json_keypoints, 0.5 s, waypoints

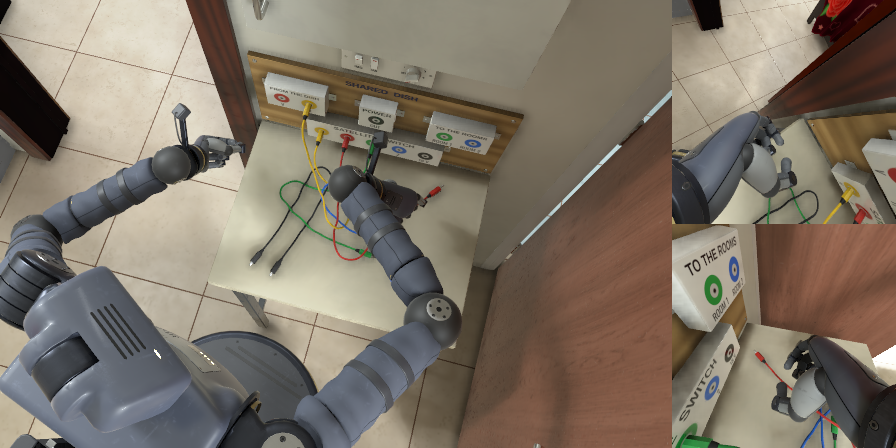R 640 -120 103, 43 15 -89, 13 -99 -10, 11, tips 17 28 107, 18 65 108, 6 44 74, -10 40 66, -21 39 60. L 542 239 107, 68 -56 -48, -14 -74 66, 11, tips 17 -29 107, 17 -65 108, 7 -43 74, -10 -40 66, -21 -39 59. Base. Camera 150 -266 1368, 26 17 -95, 54 -84 0
{"right": {"points": [588.6, -137.2, 210.2, 638.4, -104.2, 105.0, 642.3, -134.8, 101.8], "thumb": [17.0, 28.4, 106.8], "index": [17.5, 65.3, 107.8], "middle": [6.4, 43.5, 74.1], "ring": [-9.8, 40.0, 66.0], "little": [-20.9, 38.7, 59.8]}, "left": {"points": [461.2, 305.9, 164.4, 540.1, 227.5, 116.8, 544.4, 250.1, 96.5], "thumb": [17.4, -28.7, 106.6], "index": [17.5, -65.4, 107.5], "middle": [6.6, -43.2, 74.4], "ring": [-9.7, -40.5, 66.1], "little": [-21.4, -39.4, 59.3]}, "base": [0.0, 0.0, 0.000]}

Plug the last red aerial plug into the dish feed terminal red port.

{"right": {"points": [645.4, -173.1, 135.0, 697.9, -151.4, 28.1, 701.7, -181.9, 28.2], "thumb": [16.9, 28.3, 106.8], "index": [17.4, 65.4, 107.8], "middle": [6.3, 43.7, 74.3], "ring": [-9.9, 40.0, 65.9], "little": [-20.6, 38.6, 59.8]}, "left": {"points": [461.2, 305.8, 164.3, 540.1, 227.5, 116.6, 544.3, 250.0, 96.4], "thumb": [18.1, -28.0, 106.2], "index": [17.4, -65.3, 108.0], "middle": [6.5, -43.3, 74.6], "ring": [-9.7, -40.5, 65.9], "little": [-20.9, -39.5, 58.7]}}
